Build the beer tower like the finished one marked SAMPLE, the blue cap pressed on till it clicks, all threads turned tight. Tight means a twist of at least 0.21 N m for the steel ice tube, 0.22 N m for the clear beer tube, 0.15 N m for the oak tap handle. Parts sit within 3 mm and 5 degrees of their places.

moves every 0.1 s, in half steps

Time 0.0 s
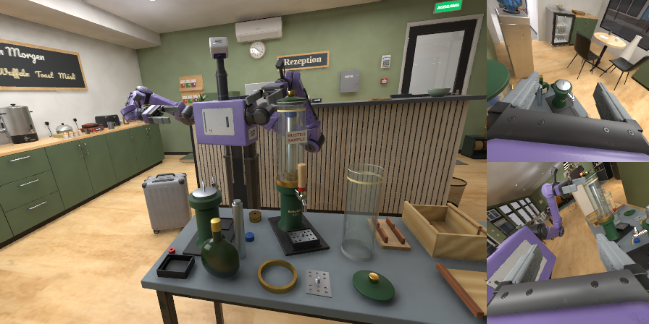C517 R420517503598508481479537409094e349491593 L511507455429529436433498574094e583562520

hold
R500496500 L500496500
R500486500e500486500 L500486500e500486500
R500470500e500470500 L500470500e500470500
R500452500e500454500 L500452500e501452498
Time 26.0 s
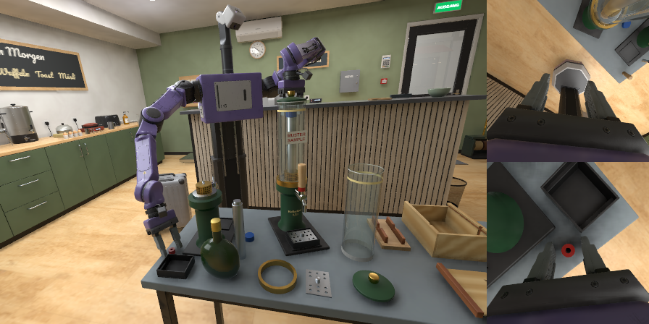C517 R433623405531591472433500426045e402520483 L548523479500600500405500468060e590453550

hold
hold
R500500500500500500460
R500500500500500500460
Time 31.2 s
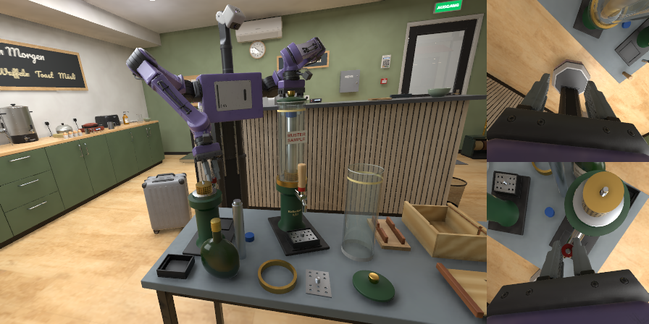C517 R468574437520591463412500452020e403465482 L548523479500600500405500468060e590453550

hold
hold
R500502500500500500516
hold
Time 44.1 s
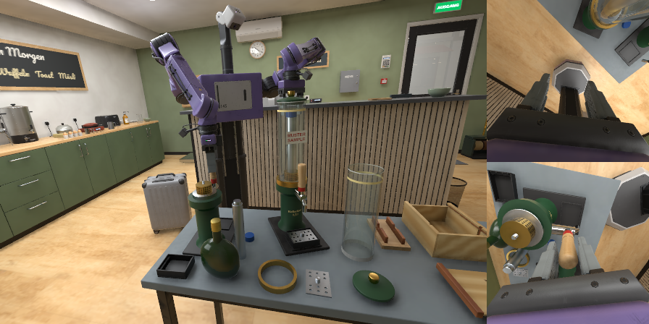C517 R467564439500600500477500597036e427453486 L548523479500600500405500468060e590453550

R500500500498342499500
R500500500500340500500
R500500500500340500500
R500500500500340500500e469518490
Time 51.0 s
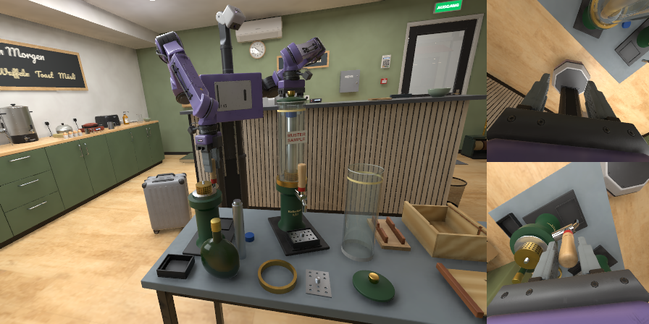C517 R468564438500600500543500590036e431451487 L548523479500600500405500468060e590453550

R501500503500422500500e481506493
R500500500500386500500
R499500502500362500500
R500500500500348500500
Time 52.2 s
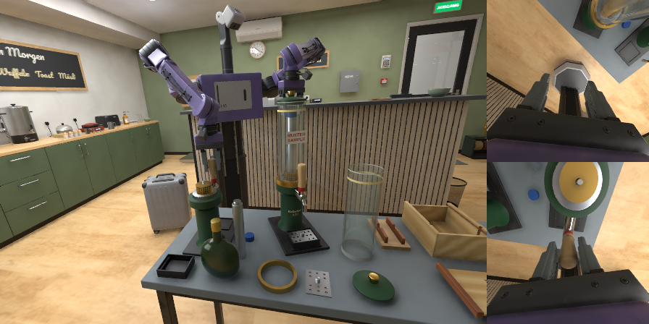C517 R468564438500600500403500475036e417459482 L548523479500600500405500468060e590453550

R500500500498340499500
R500500500498340499500e480514497
R500500500498340499500
R500500500500340500500
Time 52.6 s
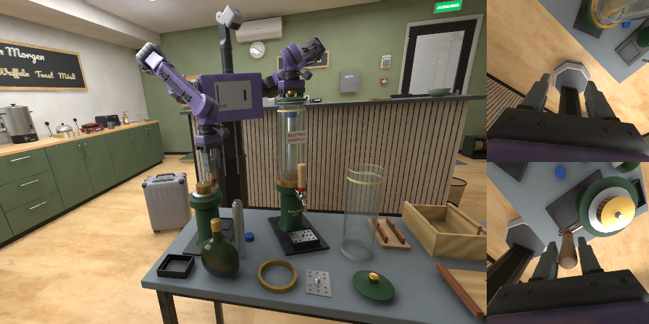C517 R468564438500600499455499411036e413461482 L548523479500600500405500468060e590453550

R499498502500340500500
R500500500500340500500e486512497
R500500500500342500500
R500500500500342500500
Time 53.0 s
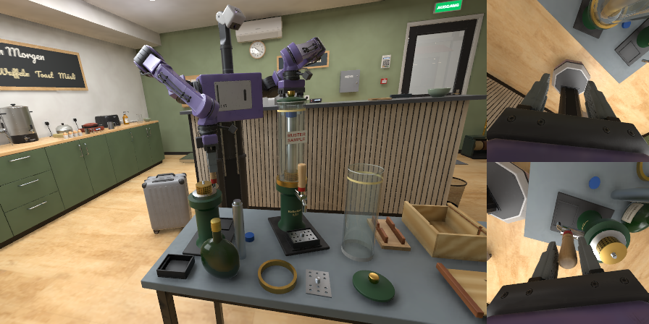C517 R468564438500600500537500407036e411463481 L548523479500600500405500468060e590453550

R500500500500340500500
R500500500501340498500
R499500502500352500500e492508499
R500500500501374498500
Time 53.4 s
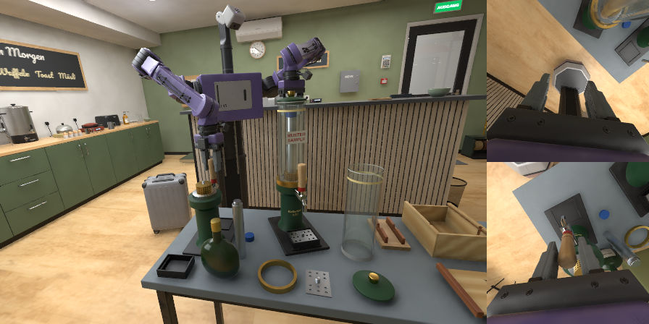C517 R468564439500600500593500464036e409466481 L548523479500600500405500468060e590453550

R500498500498406499500
R500500500500440500500
R500500500500468500464
hold
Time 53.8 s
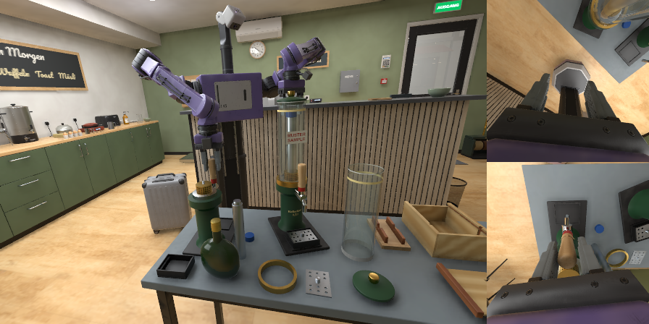C517 R468564438500600500600500497025e409466480 L548523479500600500405500468060e590453550

hold
hold
R502500501500516500500
R502500501500542500500
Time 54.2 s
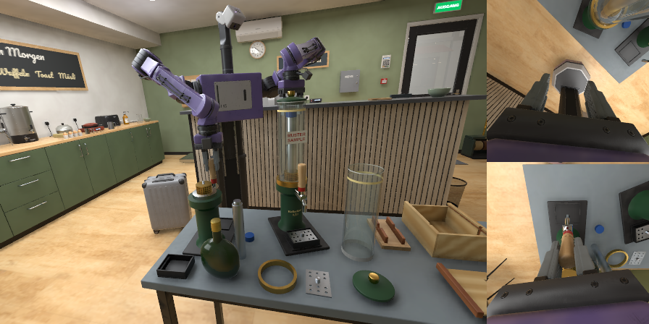C517 R468564439500600500600500495025e409466480 L548523479500600500405500468060e590453550

R502500501500580500500
R502500501500614500500e507490503
R502500501500638500500
R502500501500652500500
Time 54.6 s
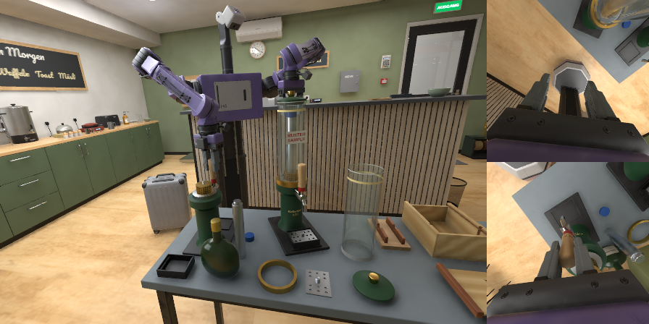C517 R467564438500600500581500441025e410465481 L548523479500600500405500468060e590453550

R502500501502658501500
R502500501502660501500e514486503
R502500501502660501500
R502500501502660501500
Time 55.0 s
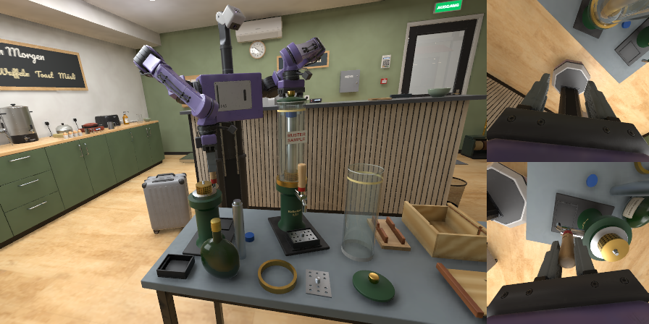C517 R467564438500600500520500402025e411463481 L548523479500600500405500468060e590453550

R502500501502660501500
R502500501502660501500e518484505
R502500501502660501500
R502500501502662501500
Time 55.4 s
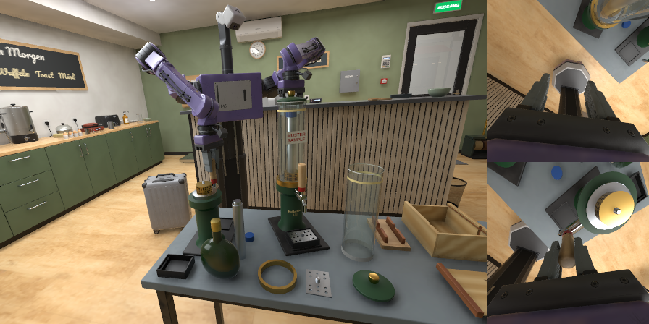C517 R467564439500600500431500427025e414461482 L548523479500600500405500468060e590453550

R502500501502662501500
R502500501502662501500e523482507
R502500501500660500500
R502500501500660500500
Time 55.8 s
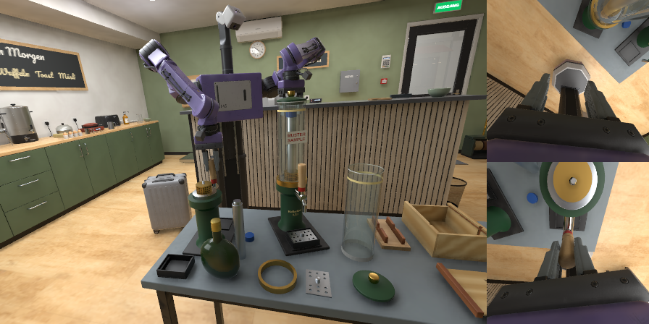C517 R467564439500600500400500494025e417459483 L548523479500600500405500468060e590453550

R502500501500660500500e531480508
R502500501502660501500
R502500501502660501500
R502500501502660501500
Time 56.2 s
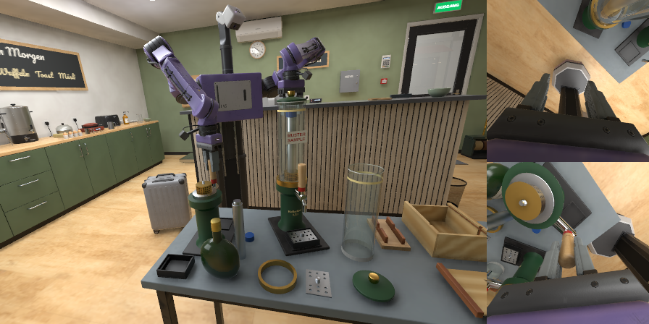C517 R468564439500600500437500578025e421456484 L548523479500600500405500468060e590453550

R500500500502660501500e543480512
R500500500502662501500
R500500500502650501500
R500500500502628501500
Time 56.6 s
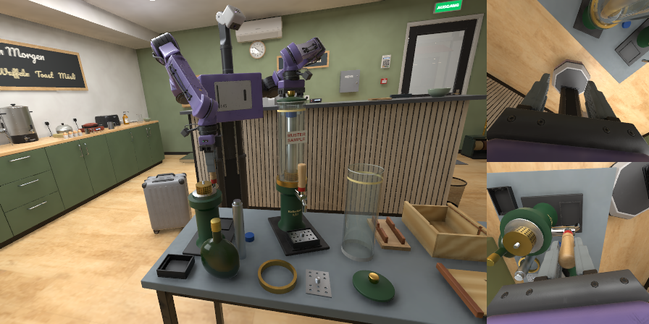C517 R468564439500600500516500599025e427452486 L548523479500600500405500468060e590453550

R500500500502592501500
R500500500502554501500
R500500500502526501500
hold
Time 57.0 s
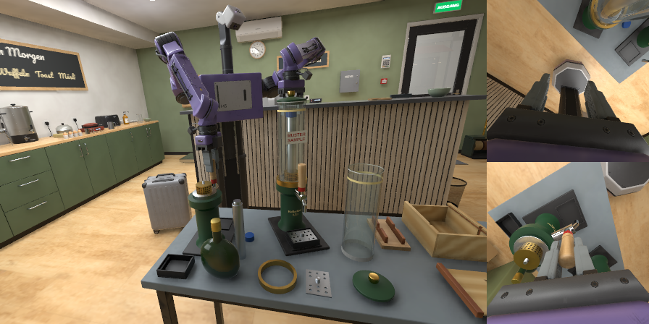C517 R467564439500600500545500589025e431451487 L548523479500600500405500468060e590453550

hold
hold
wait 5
R500502500500500500511
hold
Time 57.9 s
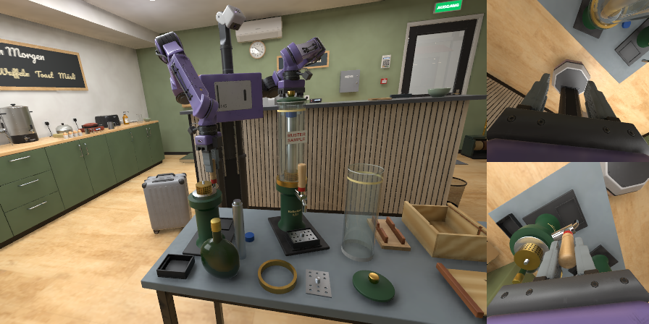C517 R468564439500600500546500589036e431451487 L548523479500600500405500468060e590453550

hold
hold
R500500500500486500500
R500500500500458500500
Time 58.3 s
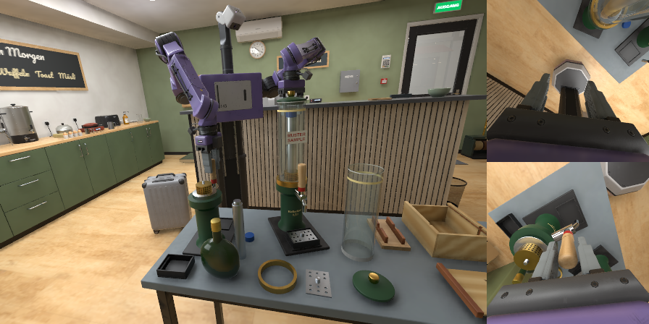C517 R468564439500600500545500589036e431451487 L548523479500600500405500468060e590453550

R500500500500422500500
R500500500500386500500
R502500501500362500500e464516488
R500500500500348500500
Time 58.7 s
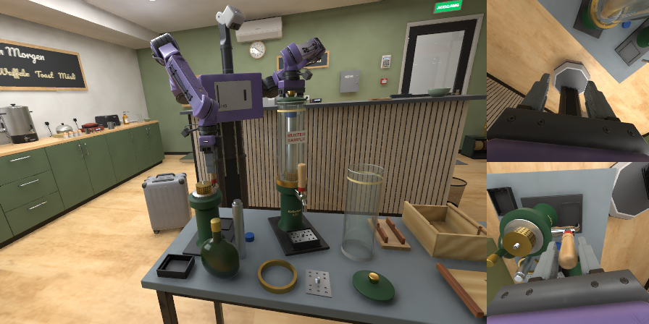C517 R468564439500600500497500600036e426453485 L548523479500600500405500468060e590453550

R500498500498344499500
R500498500498342499500e465516491
R500500500498340499500
R499500502500340500500
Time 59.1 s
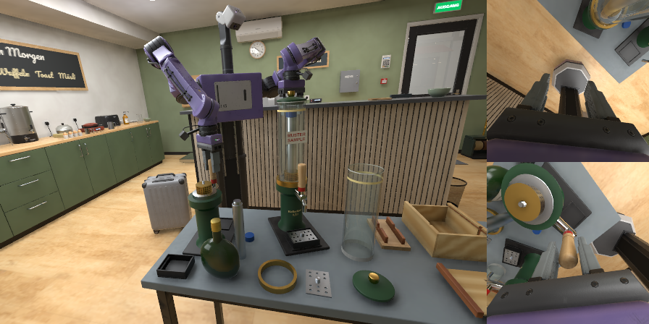C517 R468564439500600500424500565036e421456484 L548523479500600500405500468060e590453550

R500500500500340500500
R500500500500340500500e475518493
R500500500500340500500
R500500500498340499500
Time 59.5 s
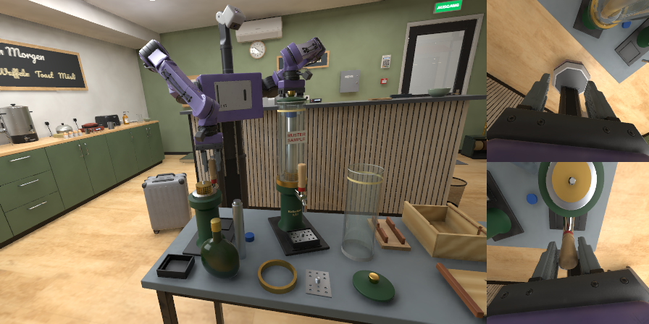C517 R467564438500600500401500485036e416459482 L548523479500600500405500468060e590453550

R502500501498342499500
R499500502500342500500e480514497
R500498500500342500500
R500500500500340500500
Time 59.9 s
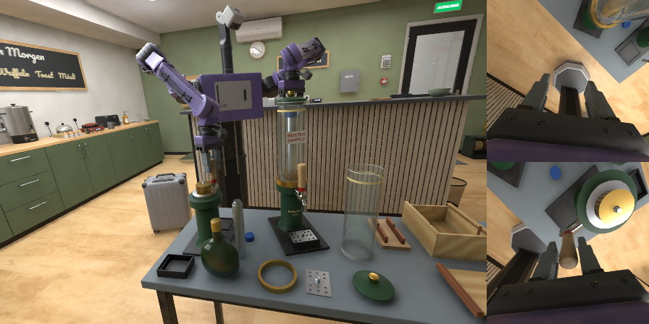C517 R468564439500600500445499416036e413462481 L548523479500600500405500468060e590453550

R500500500501340498500
R500500500501340498500e488512498
R500500500501340498500
R500500500498340499500
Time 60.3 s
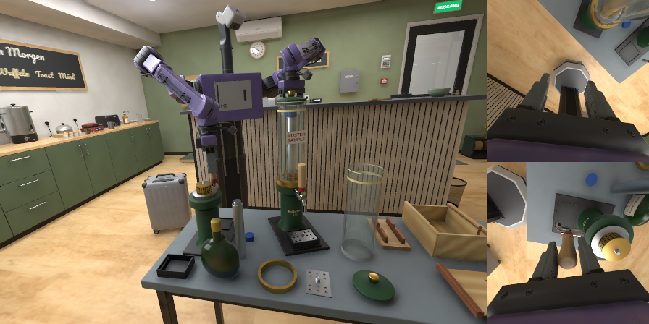C517 R468564439500600500527500404036e411464481 L548523479500600500405500468060e590453550

R500500500498340499500
R500500500498340499500
R499500502500352500500
R500500500500374500500e496504499
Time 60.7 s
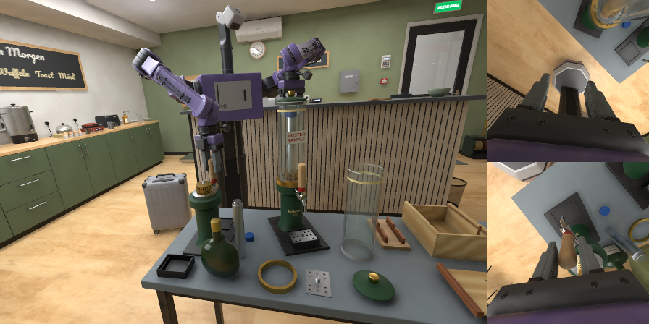C517 R468564439500600500590500456036e409466481 L548523479500600500405500468060e590453550

R500500500500406500500
R500500500500442500500
R500500500500468500464
hold
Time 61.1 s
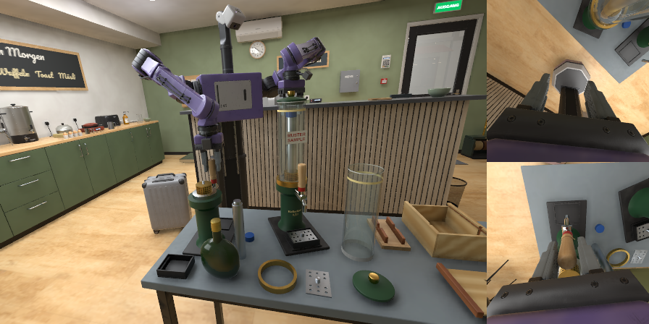C517 R468564439500600500600500496025e409466480 L548523479500600500405500468060e590453550

hold
hold
R500500500500516500500
R500500500500542500500
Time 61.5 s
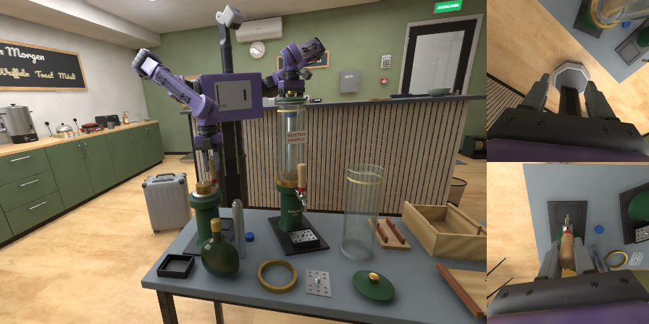C517 R468564439500600500600500497025e409466480 L548523479500600500405500468060e590453550

R500500500500580500500
R500500500500614500500
R500500500500640500500e510490502
R502500501502652501500
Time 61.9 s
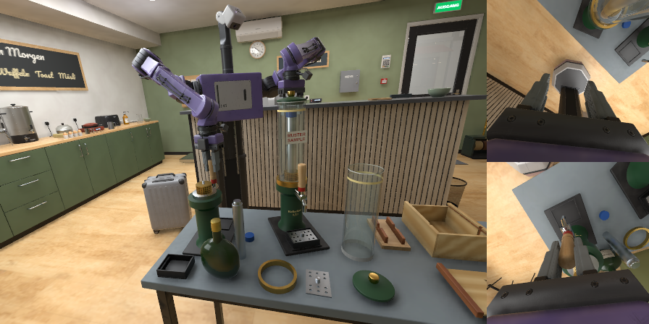C517 R468564439500600500586500449025e409466481 L548523479500600500405500468060e590453550

R502500501502658501500
R502500501502660501500
R500500500502660501500e514486503
R500500500502660501500
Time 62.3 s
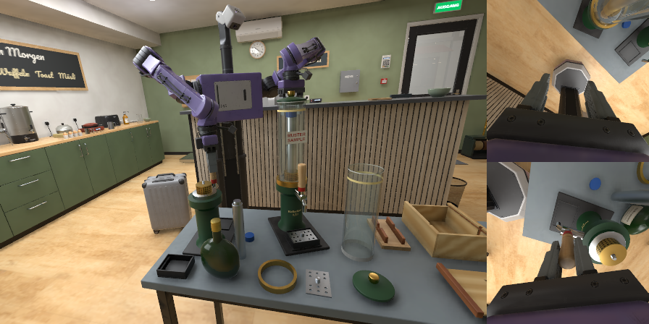C517 R468564438500600499530499405025e411464481 L548523479500600500405500468060e590453550

R500500500502660501500
R500500500502660501500
R502500501502660501500e519484505
R502500501502662501500
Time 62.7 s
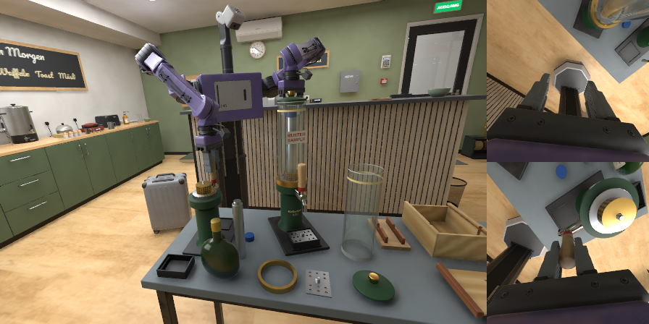C517 R467564438500600499439499421025e413462481 L548523479500600500405500468060e590453550

R502500501502662501500
R502500501502662501500
R502500501502660501500e523482507
R502500501502660501500
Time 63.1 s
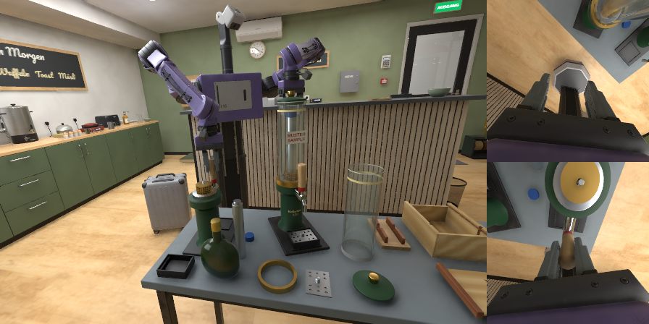C517 R467564439500600500400500494025e416459482 L548523479500600500405500468060e590453550

R502500501500660500500
R502500501500660500500e531480510
R502500501500660500500
R500500500502660501500
